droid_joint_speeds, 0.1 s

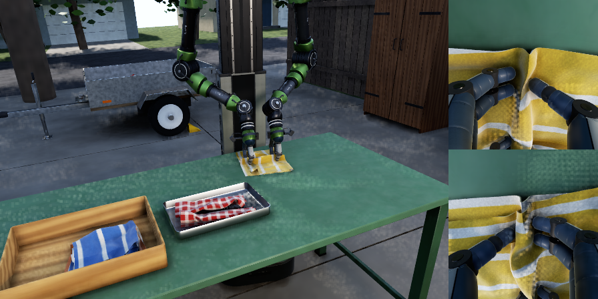R joints -54 -20 85 -43 -49 -101, 270 -52 16, 0 0 -100, -100 0 0, 20, tips 0 -18 143, 12 19 144, -12 19 145. L joints -49 -22 87 -41 -46 -106, 268 78 15, -2 0 -100, 100 0 -2, 15, tips 0 15 142, 12 -17 145, -12 -18 144. Torso joints 838. Base. Camera 1662 -363 673, -91 13 -39, 16 99 -5

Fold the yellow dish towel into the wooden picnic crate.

[0.00, 0.00, 0.00, 0.00, 0.00, 0.00, 0.73, 0.000, -0.020, 0.004, 0.000, 0.020, 0.004, 0.000, 0.019, 0.004, 0.00, 0.00, 0.01, 0.00, 0.00, 0.00, 0.77, 0.000, 0.023, 0.010, 0.000, -0.015, 0.008, 0.000, -0.016, 0.006, 0.000, 0.000, 0.000, 0.00]
